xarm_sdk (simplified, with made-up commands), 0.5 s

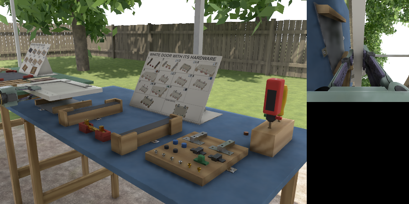R 783 342 95, 100 1 2, -2 0 100, 20. Base. Camera 327 -890 360, 68 68 -26, 71 -71 0
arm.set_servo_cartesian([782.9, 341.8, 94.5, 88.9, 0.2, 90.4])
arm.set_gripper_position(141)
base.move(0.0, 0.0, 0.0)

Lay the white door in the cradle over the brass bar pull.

arm.set_servo_cartesian([781.4, 341.8, 98.5, 86.7, 0.2, 90.3])
arm.set_gripper_position(74)
base.move(0.0, -1.0, 0.0)
